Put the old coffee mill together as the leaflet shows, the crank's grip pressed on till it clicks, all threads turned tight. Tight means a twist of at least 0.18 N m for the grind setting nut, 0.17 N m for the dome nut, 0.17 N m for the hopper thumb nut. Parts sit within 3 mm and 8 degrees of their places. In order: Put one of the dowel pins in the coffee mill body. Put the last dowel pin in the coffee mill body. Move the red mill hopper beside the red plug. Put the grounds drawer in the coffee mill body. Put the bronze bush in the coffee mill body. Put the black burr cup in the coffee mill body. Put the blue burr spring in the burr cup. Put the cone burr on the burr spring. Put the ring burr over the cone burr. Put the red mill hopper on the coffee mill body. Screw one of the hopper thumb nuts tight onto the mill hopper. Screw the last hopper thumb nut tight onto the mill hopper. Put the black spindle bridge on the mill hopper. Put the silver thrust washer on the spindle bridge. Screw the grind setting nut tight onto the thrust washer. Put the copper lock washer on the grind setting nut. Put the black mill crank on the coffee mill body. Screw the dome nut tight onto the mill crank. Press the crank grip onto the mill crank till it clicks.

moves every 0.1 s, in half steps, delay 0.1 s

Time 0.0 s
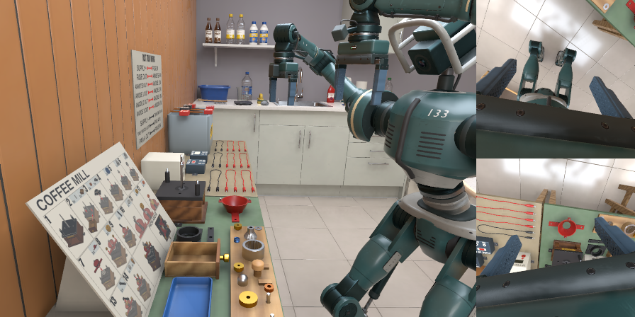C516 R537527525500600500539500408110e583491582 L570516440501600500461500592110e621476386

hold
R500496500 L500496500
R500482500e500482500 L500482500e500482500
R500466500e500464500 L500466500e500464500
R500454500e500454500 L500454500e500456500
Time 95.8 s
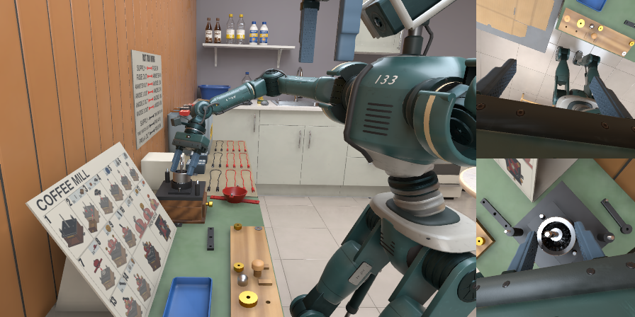C516 R458583496476587456412499547055e534511555 L529497363500600500484500599110e581474319

R499504498506500498500
R499506498505500496500
R499506498507500495500
R500508500
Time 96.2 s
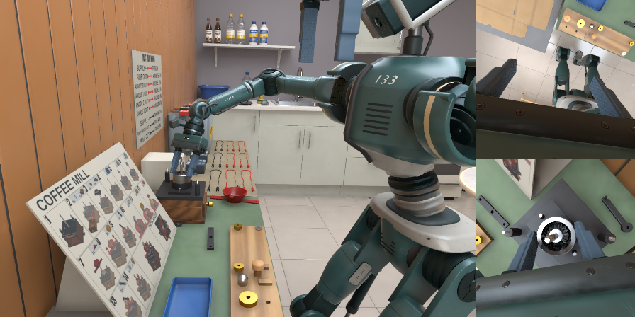C516 R457584495479589460412500547055e531510553 L529497363500600500484500599110e581474319

R500506500
R500508500
R500506500
R500506500
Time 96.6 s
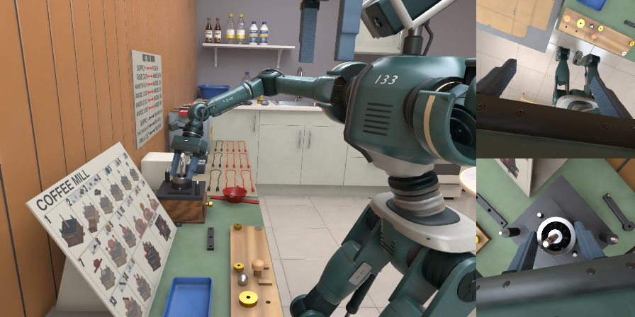C516 R457586495479590461412499547055e531511553 L529497363500600500484500599110e581474319

R500506500
R500504500
hold
hold
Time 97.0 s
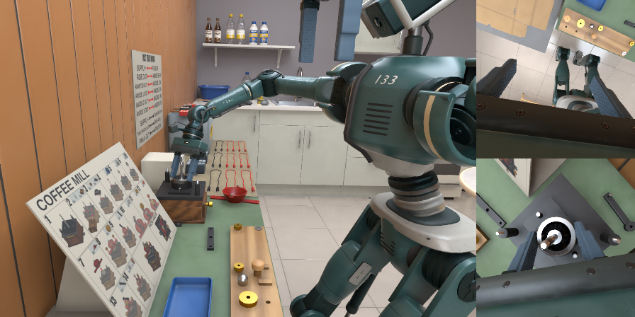C516 R457587495479590461412499547055e531511553 L529497363500600500484500599110e581474319

R502500499500500500510
hold
R500500500
hold
R500500500
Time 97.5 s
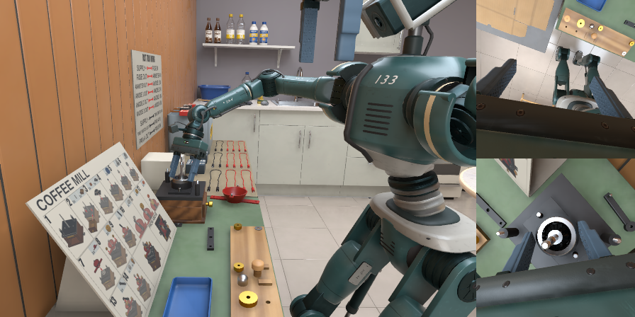C516 R457587495479589461412499547065e531511553 L529497363500600500484500599110e581474319

R503492503502500499500
R509486511504500498507
R524494531508502494500
R541510552514502492511
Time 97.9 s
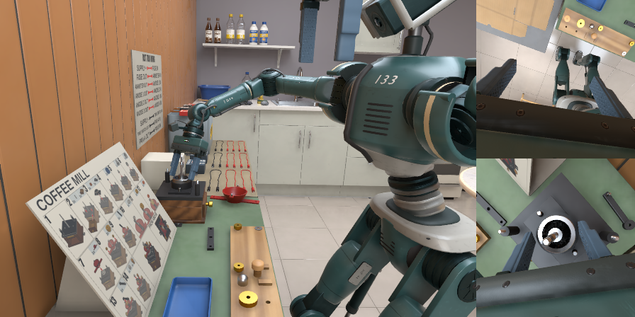C516 R459585497479591463412499547072e533510554 L529497363500600500484500599110e581474319

R557522565518502490500
R569528571521504487509
R575530566522504486500
R581532559522504486508
